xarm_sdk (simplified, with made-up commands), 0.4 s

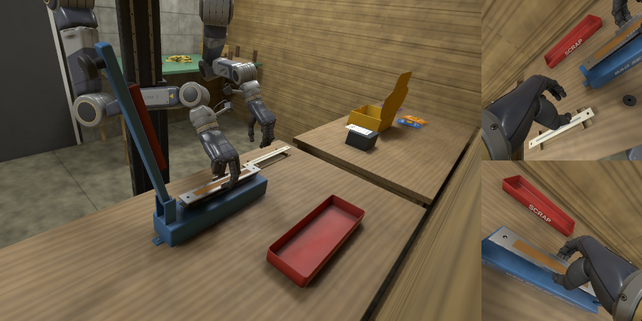R 460 80 907, 4 1 -100, 97 26 4, 32, tips 15 22 124, 24 69 125, 6 69 125, -10 42 56, -22 42 51. L 315 286 923, 0 0 -100, -97 -26 0, 36, tips 15 -21 124, 23 -73 125, 6 -73 125, -10 -40 66, -21 -39 59. Base. Camera 999 -230 1325, -72 48 -50, 50 86 10
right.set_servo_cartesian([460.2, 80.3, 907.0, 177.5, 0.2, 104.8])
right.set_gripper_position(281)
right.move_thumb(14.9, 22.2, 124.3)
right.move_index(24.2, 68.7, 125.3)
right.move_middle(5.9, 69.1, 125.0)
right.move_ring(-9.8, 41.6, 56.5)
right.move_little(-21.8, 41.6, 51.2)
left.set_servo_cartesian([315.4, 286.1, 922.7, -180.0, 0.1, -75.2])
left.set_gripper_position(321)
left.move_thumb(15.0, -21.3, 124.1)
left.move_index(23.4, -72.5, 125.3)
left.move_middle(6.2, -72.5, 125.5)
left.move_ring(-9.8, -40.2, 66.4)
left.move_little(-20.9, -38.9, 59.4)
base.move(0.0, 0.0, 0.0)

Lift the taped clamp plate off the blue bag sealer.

right.set_servo_cartesian([460.4, 77.9, 914.7, 177.5, 0.1, 104.8])
right.set_gripper_position(148)
right.move_thumb(19.1, 58.0, 110.9)
right.move_index(21.7, 49.9, 119.3)
right.move_middle(5.3, 51.2, 118.0)
right.move_ring(-9.8, 42.5, 56.0)
right.move_little(-21.2, 40.8, 51.8)
left.set_servo_cartesian([315.4, 286.4, 922.6, -179.9, 0.0, -75.2])
left.set_gripper_position(320)
left.move_thumb(14.7, -21.3, 124.2)
left.move_index(23.8, -72.5, 125.4)
left.move_ring(-9.9, -40.5, 65.9)
left.move_little(-21.1, -38.8, 59.0)
base.move(0.2, -0.1, 0.0)
